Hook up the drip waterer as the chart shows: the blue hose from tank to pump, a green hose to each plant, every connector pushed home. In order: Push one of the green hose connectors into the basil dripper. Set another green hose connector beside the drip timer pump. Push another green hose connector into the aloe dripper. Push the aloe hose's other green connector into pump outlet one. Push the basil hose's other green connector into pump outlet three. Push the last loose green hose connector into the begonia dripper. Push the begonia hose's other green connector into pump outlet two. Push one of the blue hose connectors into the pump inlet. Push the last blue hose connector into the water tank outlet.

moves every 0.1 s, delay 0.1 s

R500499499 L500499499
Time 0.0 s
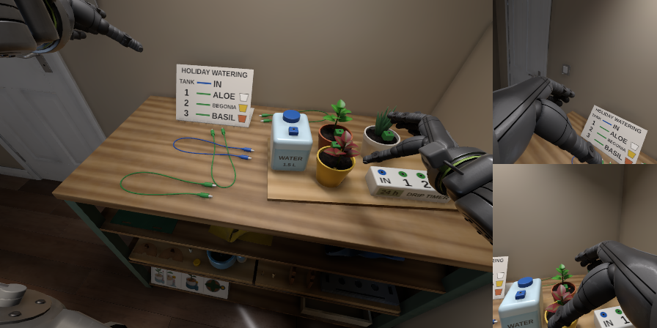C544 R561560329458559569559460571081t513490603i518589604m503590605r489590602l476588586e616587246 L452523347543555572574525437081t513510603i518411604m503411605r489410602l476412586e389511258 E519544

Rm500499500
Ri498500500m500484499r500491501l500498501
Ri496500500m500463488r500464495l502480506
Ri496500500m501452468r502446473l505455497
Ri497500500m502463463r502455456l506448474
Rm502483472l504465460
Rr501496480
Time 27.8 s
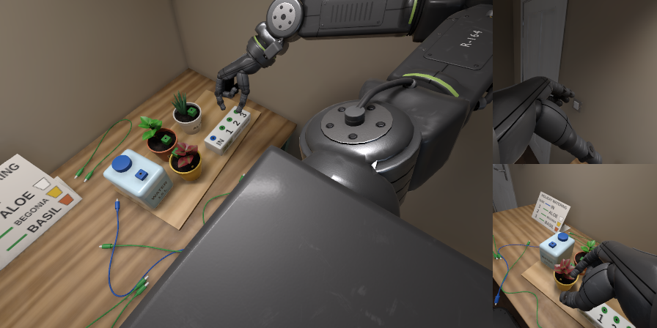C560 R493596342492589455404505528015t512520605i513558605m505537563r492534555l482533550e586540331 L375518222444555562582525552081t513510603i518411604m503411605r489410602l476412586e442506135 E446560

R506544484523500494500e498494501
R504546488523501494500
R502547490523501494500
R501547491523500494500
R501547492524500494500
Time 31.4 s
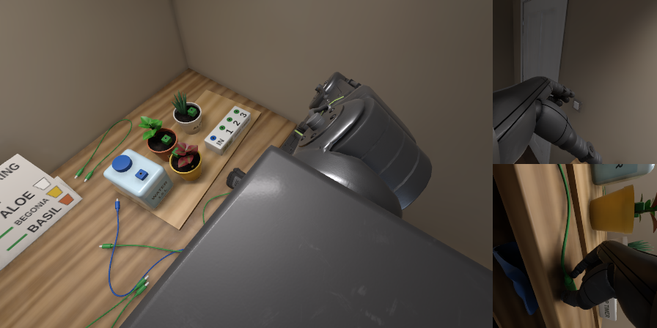C560 R497674335522581555407500537011t512524605i512557606m505537562r492534555l482533550e551588341 L375518222444555562582525551081t513510603i518411604m503411605r489410602l476412586e442506135 E446560

Rt501505500i501493500
Ri501493500
Rt501512496i502486496m500500499r500500499
Rt503522491i505475490m500500497r500500497l501500498
Rt502514495i503483494
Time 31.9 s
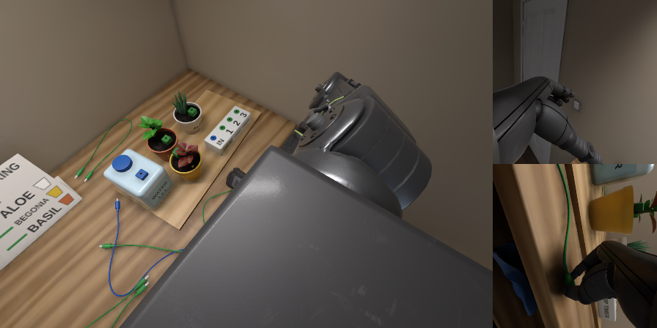C560 R497674335522581555407500537002t512531604i513553606m505537562r492534555l482533550e551588341 L375518222444555562582525551081t513510603i518411604m503411605r489410602l476412586e442506135 E446560

Rt501508498i502488497m500500497
Rt501511496i502485495m500500497r500500498l501500498
Rr500500498
Rt501510497i502487496m500500497r500500498l500500498
Rt501508498i502489497r500500498l500500498
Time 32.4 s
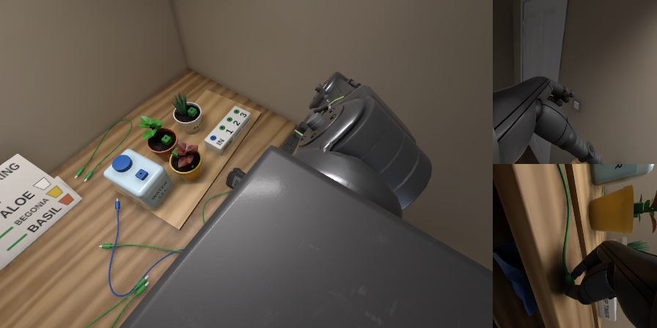C560 R497674335522581555407500537001t512531604i513552606m505537558r492534551l483533547e551588341 L375518222444555562582525551081t513510603i518411604m503411605r489410602l476412586e442506135 E446560

Rt501507498i502490497m500500497r500500498
R502500500t501506498i501491497l500501499
R502496500t501505499i501493498m500500499r499501499
R502490500t501504499i501494498m500500501r499501500
R501483500t501506498i501494498m500500502r500501501l500500501
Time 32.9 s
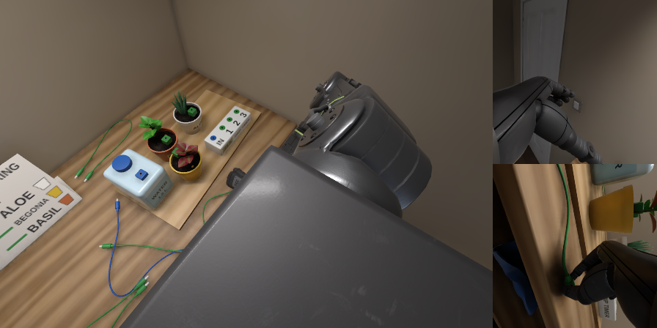C560 R497674335522581554407500537003t512529605i513552606m505537555r492534549l482534545e552588341 L375518222444555562582525551081t513510603i518411604m503411605r489410602l476412586e442506135 E446560

R501476499
R501470499i501494499r500500501
R501472499t501508498
R500481500t501511497i502489497r500500499
Ri502488496m500500498r500501498l500501499
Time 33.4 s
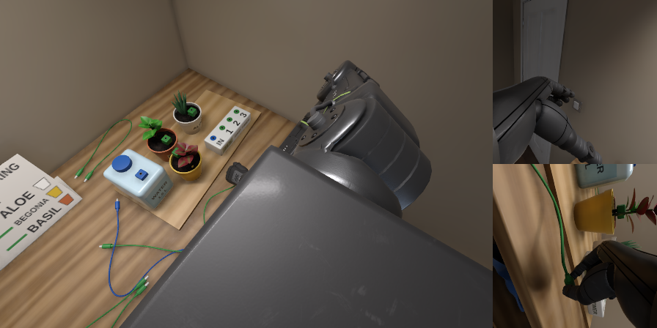C560 R497664334522581554407500537002t513530604i513552606m505537556r492535550l482533546e555583343 L375518222444555562582525551081t513510603i518411604m503411605r489410602l476412586e442506135 E446560

R501497500t501506498i501492497
Rt500505498i500494498m500500499r500501500
Rm500500501r500500501
Rt501507498m500500502l501500501
Rt501509497i501492498m500500501
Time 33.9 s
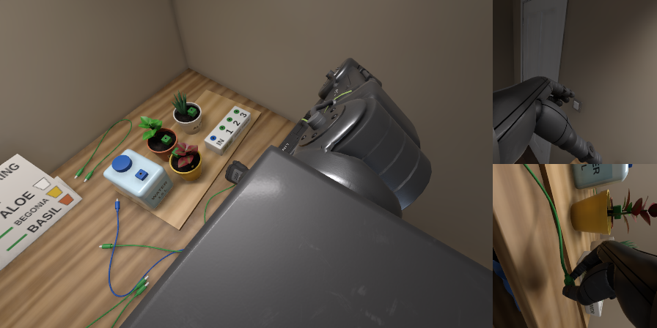C560 R497663334522581554407500537003t512529604i513552606m506537555r492535550l482534545e555582343 L375518222444555562582525551081t513510603i518411604m503411605r489410602l476412586e442506135 E446560

R499492500497499501500t501510497i501491498r500500499l501500500
R496479502490498502500m500500499l500500499
R492465504484496503500m500501498
R490456505479495504500t501508498i501491497
R489452504477495504500
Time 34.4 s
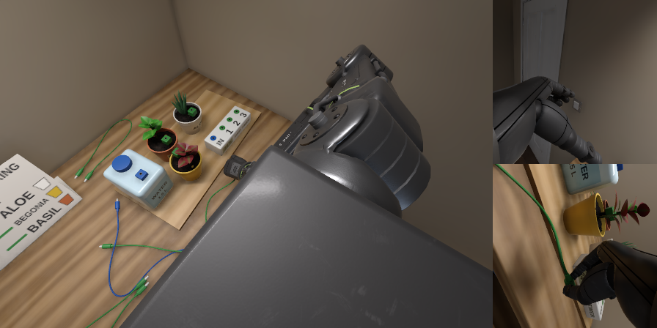C560 R496656335519587546406503535002t512530604i513552606m506537555r492535549l482534545e558576345 L375518222444555562582525551081t513510603i518411604m503411605r489410602l476412586e442506135 E446560

R489450504476495505500
R488449504475495505500
R488449504475495505500t501509497
R486449505475495505500t501510497i501491497r499500499l500500499
R484450506475495505500m500500499
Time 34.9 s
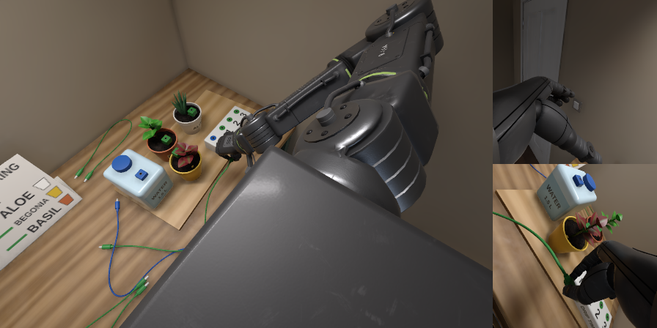C560 R491637336513598516404508526003t512530605i513552606m506538554r492535549l482534544e568556345 L375518222444555562582525551081t513510603i518411604m503411605r489410602l476412586e442506135 E446560

R479453508475495506500t502511496i502490497r500501499l500501499
R474456510475495506500t502512496i502489497r500501499
R468461512475495506500m500500499
R463466513475495506500t501512496i501487496
R458473515475495506500t501511496i501488496
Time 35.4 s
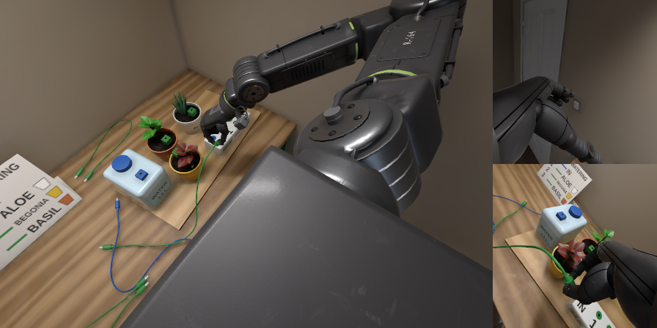C560 R481620339507598483402510517002t513531604i513552606m506538553r491536547l482535543e572548344 L375518222444555562582525551081t513510603i518411604m503411605r489410602l476412586e442506135 E446560

R455480515474495506500t501510497i502489497
R453487516474495506500t501506498i501493498m500500501
R453492515475495505500t501505499i501494499m500499502r500499501l500499501e453528517
R453499514475495505500i501494498m500499503r500499502l500499502
R453505513476495505500
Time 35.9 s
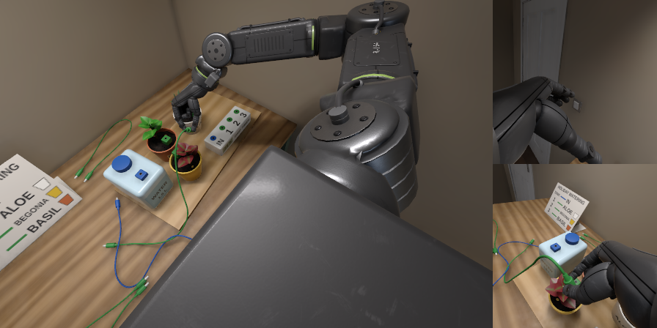C560 R463614344503586450400507506002t513530605i513552606m506537554r491536548l482535544e558558350 L375518222444555562582525551081t513510603i518411604m503411605r489410602l476412586e442506135 E446560

R456514510476496505500m500500502r500500502
R461525507476496505500t500503499i501496499
R470533503478496504500t499496501i499502501m500500504r500499503l500499503
R479536500482497504500i499502501
R488530499488498503500
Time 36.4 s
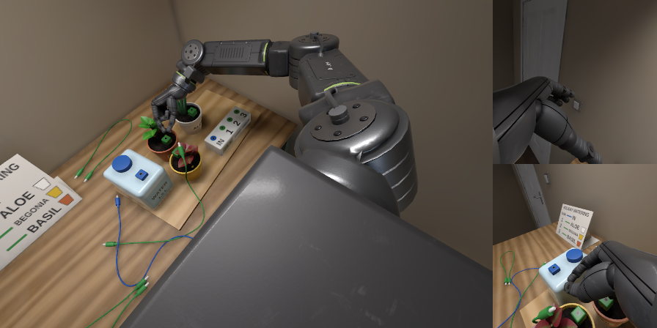C560 R447621347503565424400502498000t513533604i514547605m506537558r492535551l481534547e536573352 L376518221444555562582525552081t513510603i518411604m503411605r489410602l476412586e442506134 E446560

R495519498m500500502r500500502
Rl501500501
Rm499500502r500500502
Rr500500502l501500501
Rm500500502l500500501
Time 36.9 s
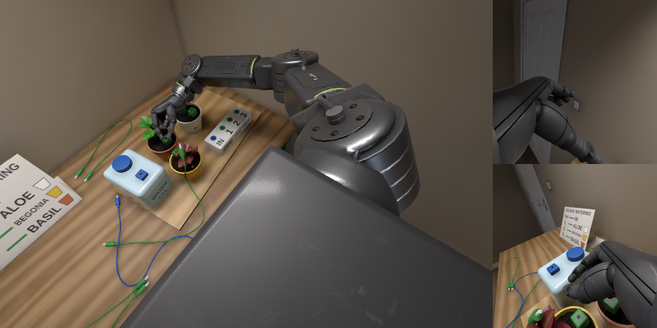C560 R445627347503559419400500496000t513531605i513548605m505537561r492534554l482533549e528580350 L376518221444555562582525551081t513510603i518411604m503411605r489410602l476412586e442506134 E446560

R501499499501500500500t500497500i500503500m500500501
R504495497507499499500t500492500i499508500
R507490495515498499500
R510486493521497499500
R511485491523497500500i500502500e526473508
R512485490524497500500
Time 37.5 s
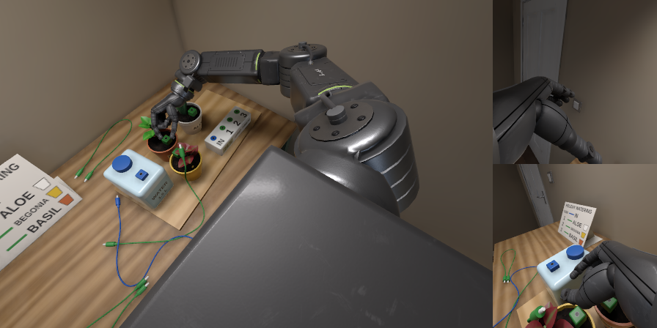C560 R446625346505569427400501495010t513523605i513556605m505537562r492534555l482533550e532576351 L376518221444555562582525551081t513510603i518411604m503411605r489410602l476412586e442506134 E446560

R512487490524497499500
R512489489524497499500
R512491488524497499500
R513493487524496499500
R514496486524496499500
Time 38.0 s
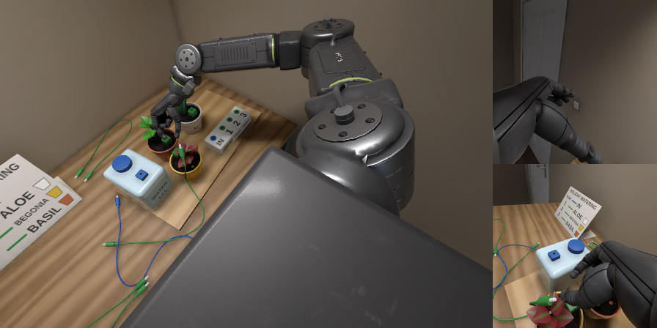C560 R451621343508589455400505492011t513523605i513556605m505537562r492534555l482533550e541566353 L376518221444555562582525551081t513510603i518411604m503411605r489410602l476412586e442506135 E446560

R513501486524496499500
R510506487522497500500
R507513490516498500500
R505517492
R503518495
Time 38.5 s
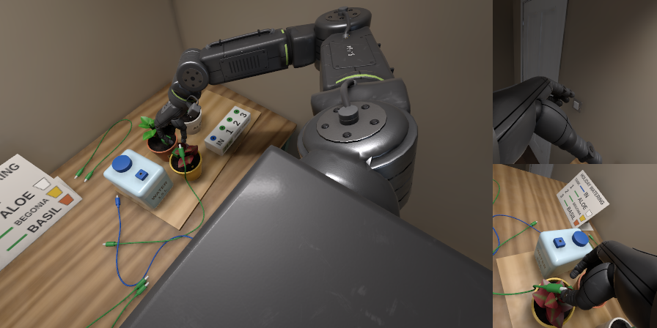C560 R455623339510598485401509490011t513523605i513556605m505537562r492534555l482533550e546562353 L376518221444555562582525551081t513510603i518411604m503411605r489410602l476412586e442506135 E446560

R502515497
R501511499
R501508499
hold
hold
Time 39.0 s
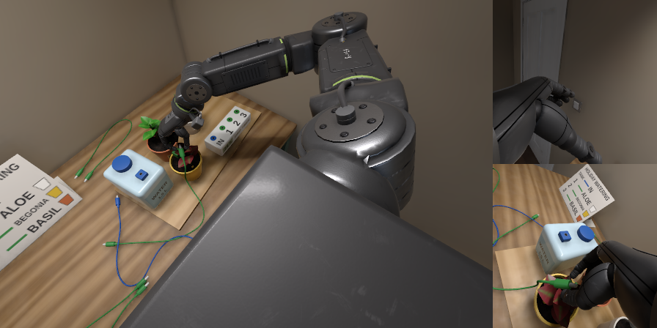C560 R456629338510599488401509489011t513523605i513556605m505537562r492534555l482533550e546564353 L376518221444555562582525551081t513510603i518411604m503411605r489410602l476412586e442506135 E446560

hold
R501501500t500505500i500496500
hold
Rt500505500i500495500
Rt500504500i500495500
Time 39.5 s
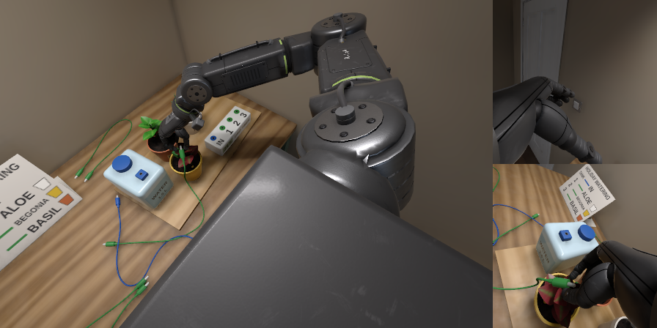C560 R456629338511599488401509489006t513526604i513553605m505537562r492534555l482533550e546565353 L376518221444555562582525551081t513510603i518411604m503411605r489410602l476412586e442506135 E446560

Rt501507498i501493498m500500499
Rt502517494i503484494m500500497r500500498l501500498
Rt502518493i503483493
Rm500500497r500500498
R501498499t502517493i503483492m500500497r500500498l500500498
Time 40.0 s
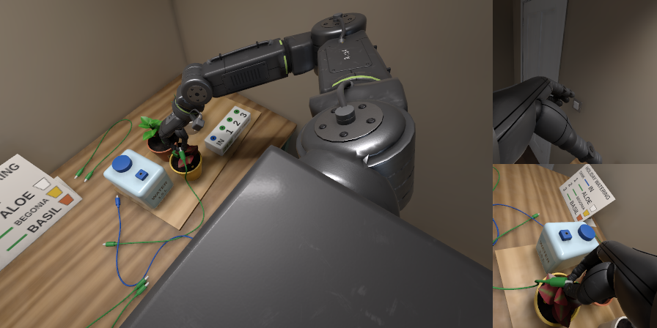C560 R456629338510599488401509489000t513533603i514546604m505537560r492534554l482533548e546565353 L376518221444555562582525551081t513510603i518411604m503411605r489410602l476412586e442506135 E446560

R501495500t502516493i503485493r500500498
R501490499t501511496i502489496m500500497r500500498l500500498
R501483496t500504499i500496499r500500498l501501498
R502483494t500501500i500498500m500500498r500500498
R502487494t500501500i500498499r500501498l500501499
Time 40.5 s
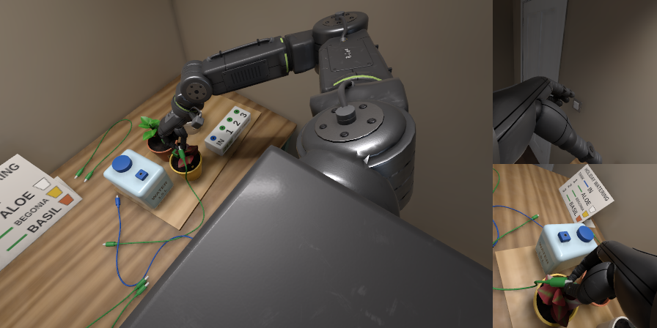C560 R456627338510599488401509489000t513533603i514547605m505537556r492534551l482533546e546564353 L376518221444555562582525551081t513510603i518411604m503411605r489410602l476412586e442506135 E446560

hold
Rt501504499i501497499m500500501r500501500l500500501
hold
Rr500500501
Rt500502499i500498499m500500501
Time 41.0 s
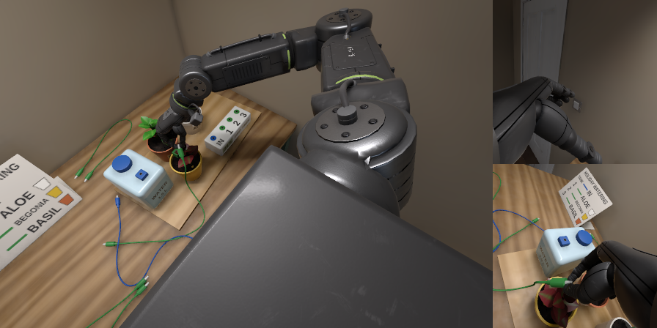C560 R456624337510599488401509490000t513532604i514548605m505537556r492535550l482534545e547563353 L376518221444555562582525551081t513510603i518411604m503411605r489410602l476412586e442506135 E446560

Rt500501500i500498500m500500502r500499502l500499501
Rl500499502
R501499499m500500502
hold
Ri500499499r500500501
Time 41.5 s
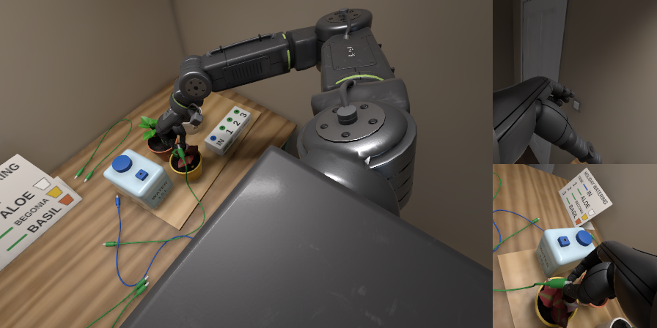C560 R456624337510599488401509489000t513531604i514548606m505537558r492534552l482533547e547563353 L376518221444555562582525551081t513510603i518411604m503411605r489410602l476412586e442506135 E446560

Rm500500501
Rt501501500l500500501
Rr500500501
R502499498i500499500m500500501
R505500490
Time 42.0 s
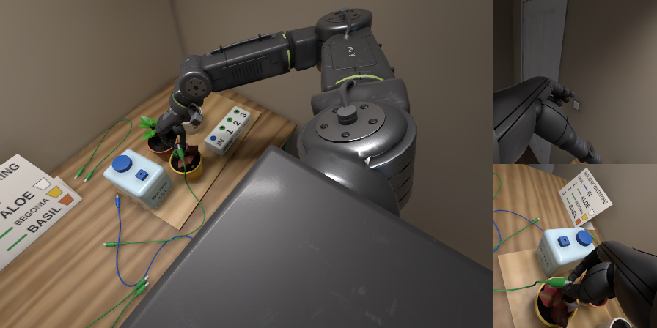C560 R456624337510599488401509489000t513531605i514548605m505537560r492534553l482533548e547563353 L376518221444555562582525551081t513510603i518411604m503411605r489410602l476412586e442506135 E446560

R509502480
R516507471496502500500i500499500r500500501
R523512467491504499500
R531521471487506499500t500501500
R536528478485507499500m500500501
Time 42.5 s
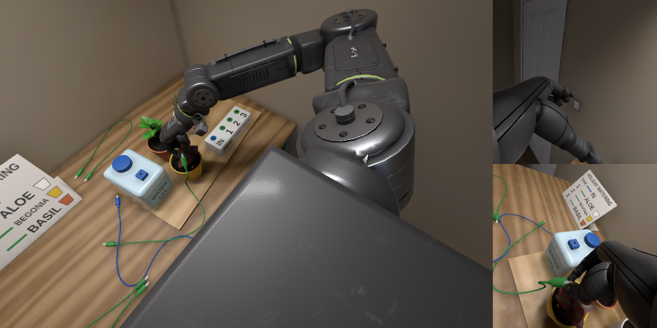C560 R460626329510598484401509491000t513531605i513548606m505537560r492534554l482533548e550563352 L376518221444555562582525551081t513510603i518411604m503411605r489410602l476412586e442506135 E446560

R540535490484507499500
R541539500483508499500l501500501
R541541510483508498500
R539541518483508498500
R537539525484508499500
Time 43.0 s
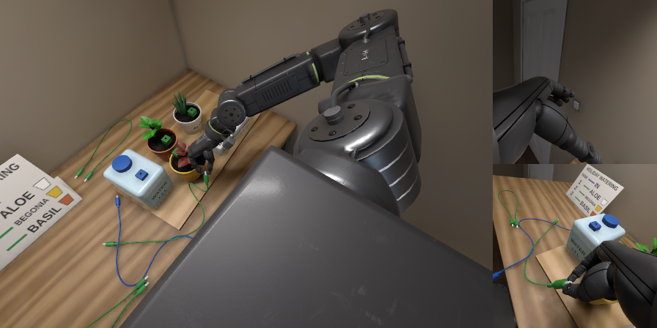C560 R475639325509592462400510498000t513531605i513548606m505537561r492534554l482533549e559562349 L375518222444555562582525551081t513510603i518411604m503411605r489410602l476412586e442506135 E446560

R535538529484509499500
R534539531484509499500
R531540530484508499500t499501499
R527540527487507500500e490525497
R522538522491505500500e489527496
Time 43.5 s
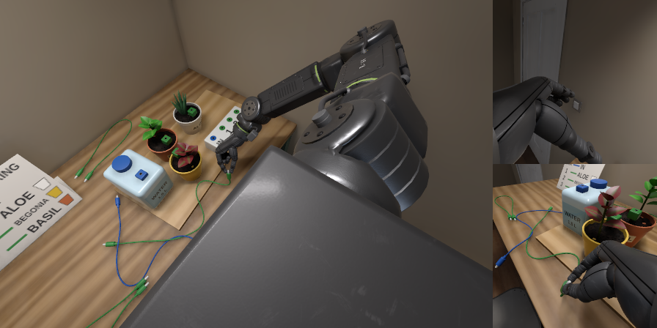C560 R489655335506580441401513507000t513531605i513548606m505537561r492534555l483533549e561567347 L375518222444555562582525551081t513510603i518411604m503411605r489410602l476412586e442506135 E446560

R516534516t500501500e490526495
R512529510t501501500e493525493
R507523505e495522493
R504519502
R502514500
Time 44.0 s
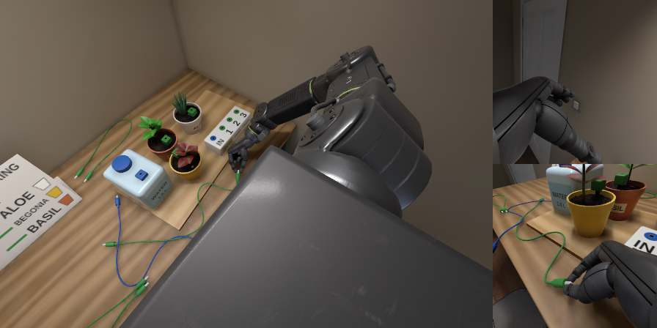C560 R495668342503575434401513510000t512531605i513548606m505537561r492534555l483533549e557578345 L375518222444555562582525551081t513510603i518411604m503411605r489410602l476412586e442506135 E446560

R501510499
Rt500501500
Rt500499500i500501500
Rt500498500i500502500
Rt500497500i500503500
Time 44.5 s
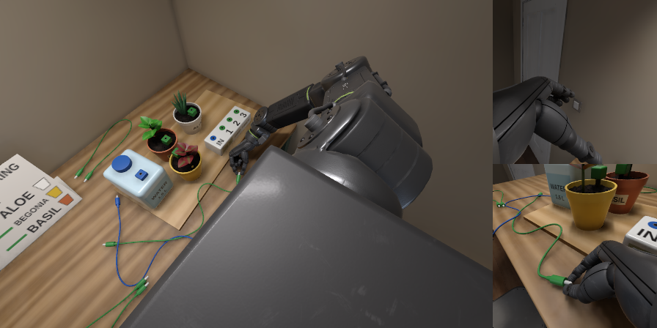C560 R495672342503575434401514510000t512531605i513548606m505537561r492534555l483533549e556581344 L375518222444555562582525551081t513510603i518411604m503411605r489410602l476412586e442506135 E446560

Rt500497500i499503500
Rt500493500i499507500
Rt500492500i499508500m500500501r500500501
hold
Rl500500501
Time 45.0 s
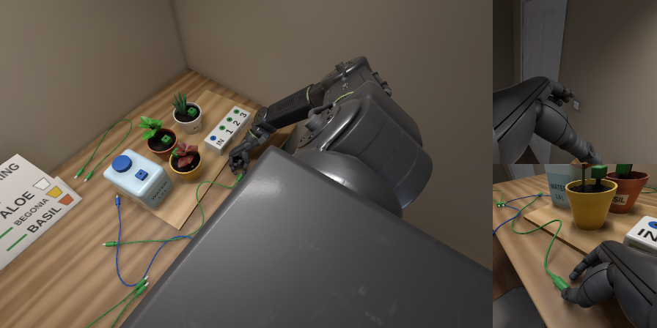C560 R495672342503575434401514510010t512524605i513555605m505537562r492534555l483533549e556581344 L375518222444555562582525551081t513510603i518411604m503411605r489410602l476412586e442506135 E446560

hold
hold
R501498499
R501490499
R501480500
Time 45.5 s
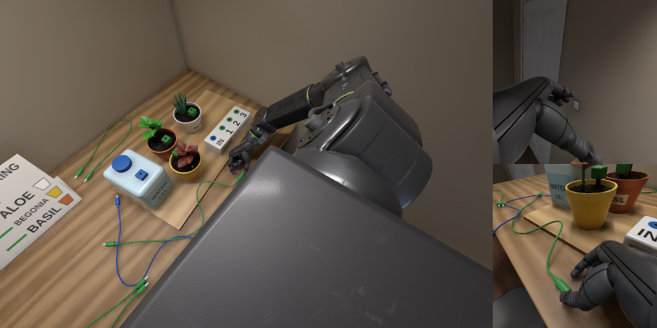C560 R495672342503575434401514510015t512520605i513558605m505537562r492534556l482533550e556581344 L375518222444555562582525551081t513510603i518411604m503411605r489410602l476412586e442506135 E446560

R502467502
R504457504
R508449507
R511445510
R513446511
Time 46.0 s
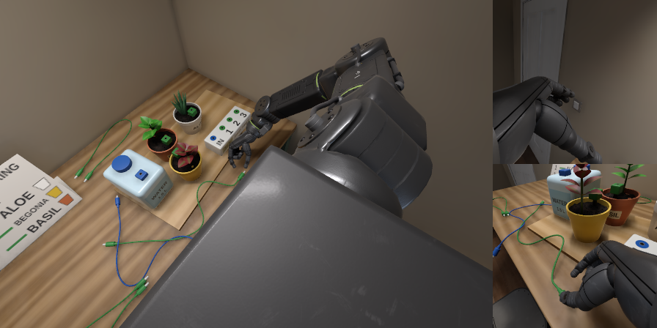C560 R496660343503576435402514511015t512520605i513558605m505537562r492534556l482533550e561571345 L375518222444555562582525551081t513510603i518411604m503411605r489410602l476412586e442506135 E446560

R513451511
R510465508
hold
hold
hold
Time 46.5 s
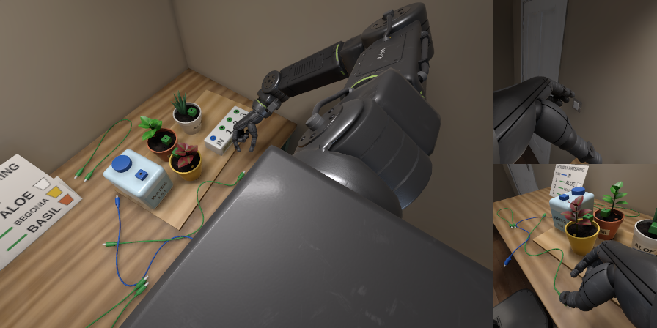C560 R501643347504576435401514511015t512520605i513558605m505537562r492534556l482533550e567558345 L375518222444555562582525551081t513510603i518411604m503411605r489410602l476412586e442506135 E446560

hold
hold
Lm500501500
Li498500500m500513500r500507501l500501501
Li497500500m500540488r500532497l501517506
Li496500500m501547471r501553476l505544499
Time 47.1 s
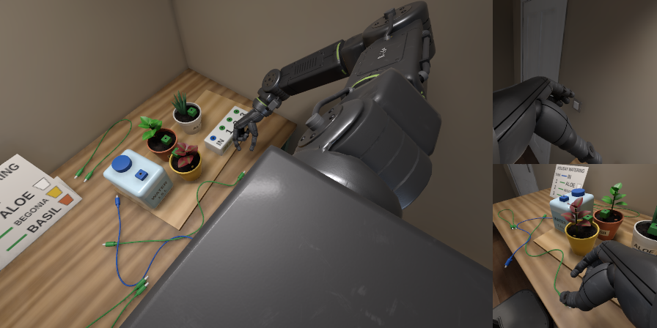C560 R501642347503575434401514510015t512520605i513558605m505537562r492534556l482533550e567558345 L375518222444555562582525551081t513510603i517411604m503418605r489414603l476413586e442506135 E446560

Li497500500m502537460r502548460l506553476
Li498500500m502517468r502525458l504537460
Lr501505474
Lr500500492l500500485
Lr500500496l501499495
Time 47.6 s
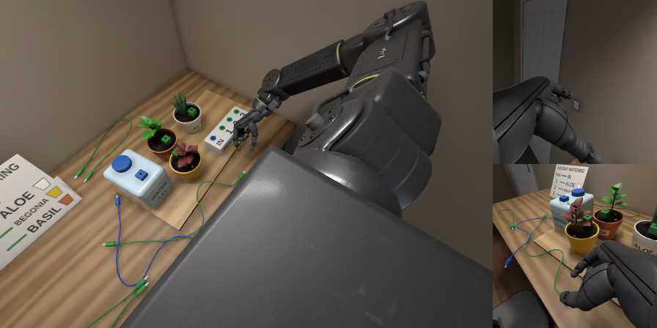C560 R501642347503575434401514510015t512520605i513558605m505537562r492534556l482533550e567558345 L375518222444555562582525551061t513511603i513411604m505464564r492466558l482468553e442506135 E446560

Lm500500499r500500498
hold
Re502504498 Ll500500499
hold
Re506508495
hold
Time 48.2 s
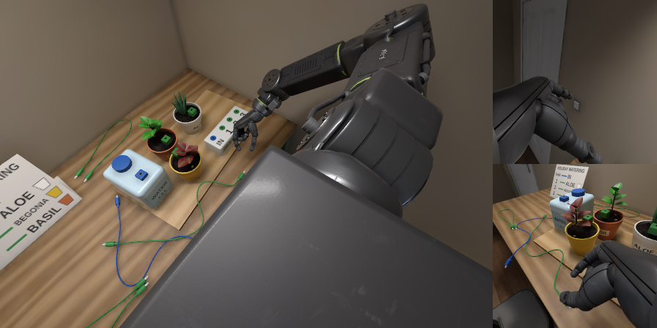C560 R501642347504575434401514510015t512520605i513558605m505537562r492534556l482533550e568559345 L375518222444555562582525551061t513511603i513411604m505464562r492466555l482467550e442506135 E446560

Re508510493
Re507512493
Re508516491
Re509518489
R500499499e510524486 Lt500499500i500501500
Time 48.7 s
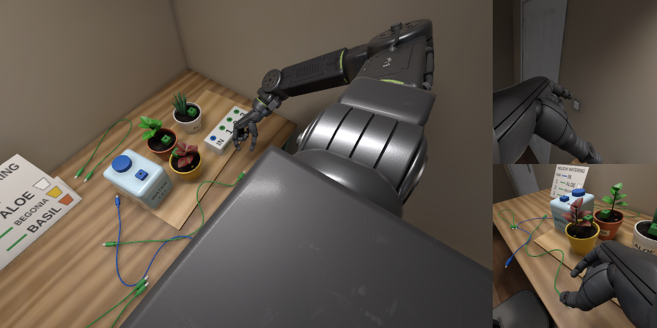C560 R501642347504575434401514510015t512520605i513558605m505537562r492534556l482533550e570563343 L375518222444555562582525551061t513511603i513411604m505464562r492466555l482467550e442506135 E446560

R493493499502496501500e506524488 L500505502497505500500t500494501i500506501
R484484499504489502500e497521495 L500513507494511501500t500489501i500511501
R474475499507483504500 L499520511490516502500t500485501i500514501
R467470498510481506500 L498524513489519503500t500487500i500514500
R464467498512482509500 L497526514489521504500t500488500i500513500
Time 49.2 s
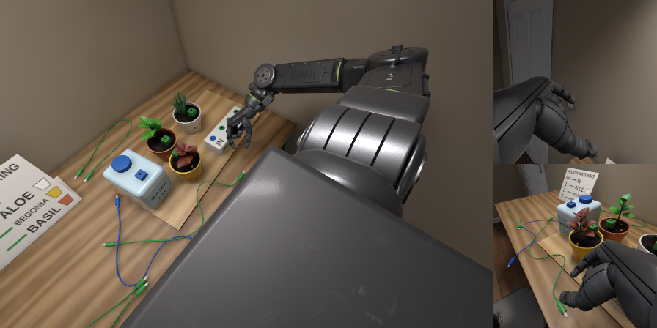C560 R495638347509578438401511499015t512520605i513558605m505537562r492534556l482533550e571571339 L375522224451559564587529540042t513498605i513424605m505464562r492466555l482467550e440509134 E446560

R463465498514484512500 L498526515489521505500t500487500i500512500
R464465497515487514500 L499527515489521507500t500487500i500511500
R466465497516490516500 L500528516490520508500t500492499i500507499
R468466497516494518500 L501530517490520510500t500502500i499500500
R469467497516497519500 L501531518491519511500t499500500i500502500
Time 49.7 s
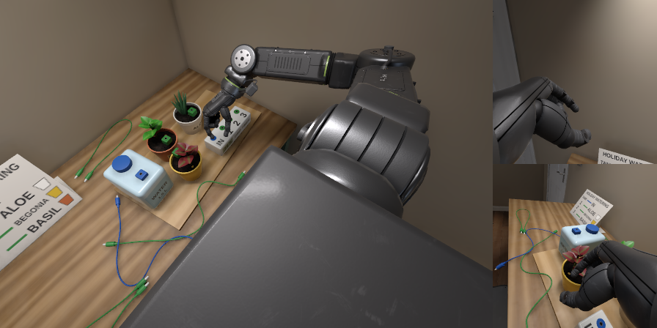C560 R481624347505590457402496480015t512520605i513558605m505537562r492534556l482533550e566573342 L375533231464566566591541508017t513482604i513440605m505464562r492466555l482467550e435518131 E446560

R470469497515501520500 L501533519491519512500t500498501
R471470497515503520500 L500534519492518514500t500496500i500503500
R473472497513506521500 L500535520492517515500t501488498i501511498l500500499
R474473498513508521500 L501536521493515517500t500499500i500499500l501500500
R475474498511510521500e508498496 L501538522493513518500i500498500l501500500
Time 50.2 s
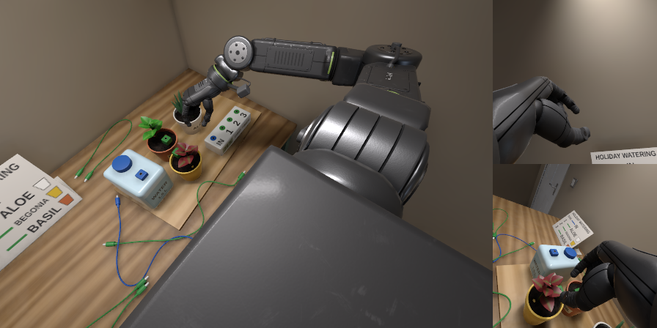C560 R468613347479595477406474479015t512520605i513558605m505537562r492534556l482533550e568572342 L375547239469568566581556480010t513477604i513446604m505464562r492466555l482467550e427528132 E446560

R476475498511511520500e507499496 L502539523494512520500t499504501i499495501l500500501
R477476498510512519500e505499497 L502541524494510521500
R477477497509513519500e503497499 L502542525494507522500
R478478497509514519500e501502498 L503543525494504523500
R478478496508515519500e499526490 L503543526493502523500
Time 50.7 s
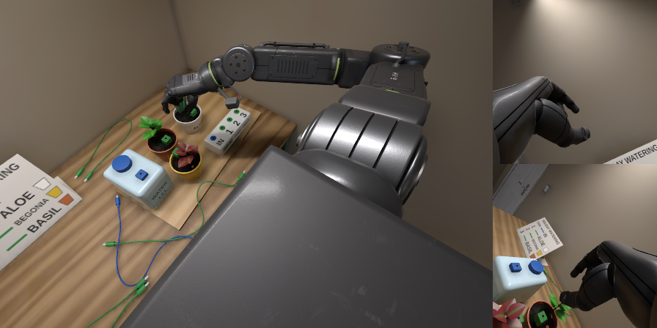C560 R457603348453588497413453489015t512520605i513558605m505537562r492534556l482533550e570570340 L374563249460564565558573464015t512480605i513441605m505464562r492466555l482467551e417547136 E446560

R479478495507515519500e492558476 L502542526493499523500l500500499
R479478496507516519500e483581463 L503542525492497522500
R479479498507518518500e472588453 L503538523492495520500
R479480499507519517500 L503533520492494517500
R479480498507520516500 L502524515494495512500
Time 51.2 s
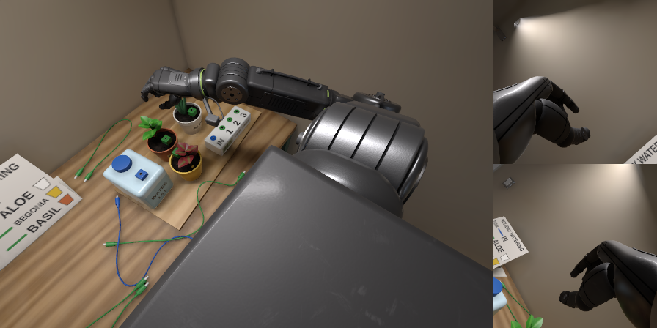C560 R447594347434573517426433500015t512520605i513558605m505537562r492534556l482533550e567591331 L374580259440556557535583456015t512480605i513441605m505464562r492466555l482467550e412573146 E446560

R479480497506520516500
R480481497506520515500
R480481497506520514500
R485485497505516510500
R491491498503510506500
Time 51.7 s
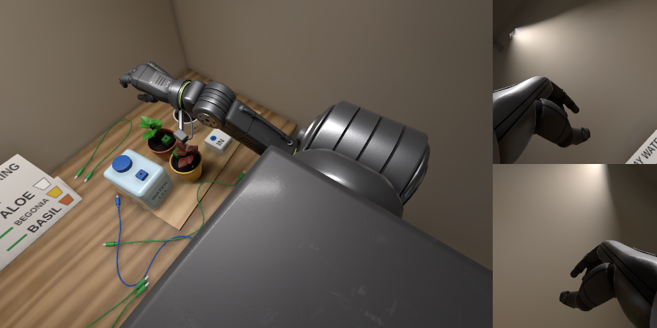C560 R439586347428556541443419512015t512520605i513558605m505537562r492534556l482533550e547617309 L374585262433553553530584454015t512480605i513441605m505464562r492466555l482467550e413582152 E446560

hold
hold
hold
hold
hold
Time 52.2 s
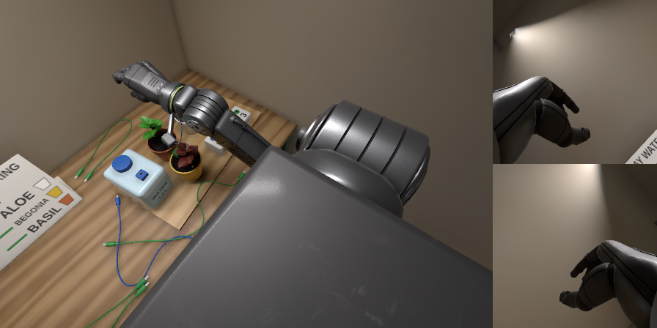C560 R437585347429553547447416514015t512520605i513558605m505537562r492534556l482533550e539621301 L374585262433553553530584454015t512480605i513441605m505464562r492466555l482467550e413582152 E446560

hold
L502499499
hold
hold
L502499499
hold
